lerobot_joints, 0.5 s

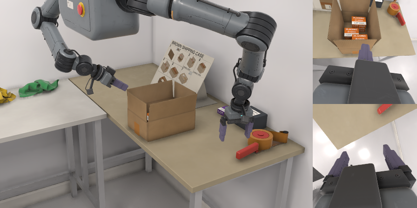R joints 72 55 -118 98 -42 -11 57, 395 -306 187, 4 13 -99, 95 -32 0, 94. L joints -20 55 -84 127 69 -15 15, 191 187 262, 80 -18 -57, -22 -97 0, 0. Torso joints 745. Base. Camera -653 -1362 972, 50 76 -41, 84 -54 1
{"right_j1.pos": 72.0, "right_j2.pos": 54.9, "right_j3.pos": -117.7, "right_j4.pos": 98.0, "right_j5.pos": -41.9, "right_j6.pos": -11.2, "right_j7.pos": 57.2, "right_grip.pos": 100, "left_j1.pos": -19.6, "left_j2.pos": 54.8, "left_j3.pos": -83.9, "left_j4.pos": 126.6, "left_j5.pos": 69.5, "left_j6.pos": -15.1, "left_j7.pos": 14.9, "left_grip.pos": 0, "t1.pos": 744.8, "forward.pos": 0.0, "left.pos": 0.0, "turn_left.pos": 0.0}

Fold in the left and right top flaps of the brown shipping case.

{"right_j1.pos": 72.1, "right_j2.pos": 55.3, "right_j3.pos": -117.2, "right_j4.pos": 98.5, "right_j5.pos": -42.5, "right_j6.pos": -11.3, "right_j7.pos": 57.2, "right_grip.pos": 100, "left_j1.pos": -19.8, "left_j2.pos": 55.1, "left_j3.pos": -83.9, "left_j4.pos": 127.4, "left_j5.pos": 69.6, "left_j6.pos": -15.1, "left_j7.pos": 14.4, "left_grip.pos": 2, "t1.pos": 694.4, "forward.pos": 0.0, "left.pos": 0.1, "turn_left.pos": 0.0}
